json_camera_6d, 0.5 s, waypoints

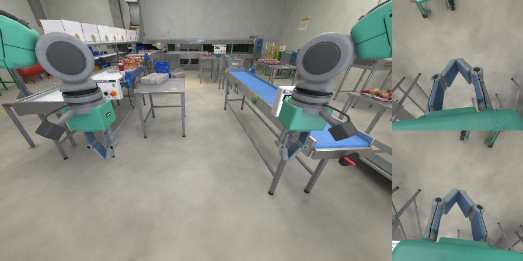R 221 59 376, 0 85 52, -100 -1 0, 0. L -218 59 376, 0 86 52, -100 0 1, 0. Base. Head 0 31. Camera 1430, 0 -86 -52
{"right": {"position": [0.221, 0.059, 0.376], "rotation": [-0.007, 0.520, -0.854, -1.000, -0.008, 0.004], "gripper": 0.000}, "left": {"position": [-0.218, 0.059, 0.376], "rotation": [-0.008, 0.517, -0.856, -1.000, -0.002, 0.008], "gripper": 0.000}, "base": [0.000, 0.000, 0.000], "head": [0.001, 0.539]}

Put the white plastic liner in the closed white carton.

{"right": {"position": [0.223, 0.059, 0.378], "rotation": [-0.008, 0.519, -0.854, -1.000, -0.008, 0.004], "gripper": 0.000}, "left": {"position": [-0.216, 0.059, 0.377], "rotation": [-0.008, 0.516, -0.856, -1.000, -0.003, 0.007], "gripper": 0.000}, "base": [0.046, 0.003, -0.002], "head": [0.001, 0.540]}
